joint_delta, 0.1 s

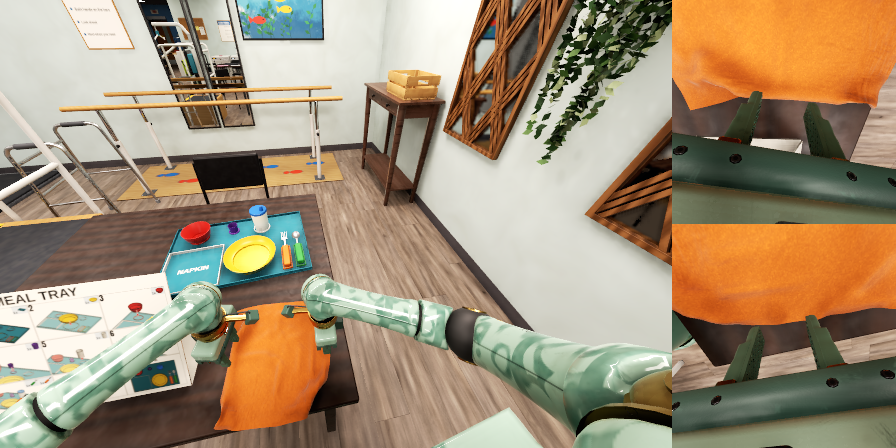R joints 38 19 -62 93 76 -115 17, 393 -83 48, -1 -1 -100, 98 -17 -1, 46. L joints 46 31 -65 95 84 -109 161, 431 154 77, 0 0 -100, -95 32 0, 47. Torso joints 376. Base. Head -18 40. Camera 134 -26 677, 73 -24 -64, -31 -95 0

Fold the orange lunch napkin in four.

R485484491469454540495500 B500500500
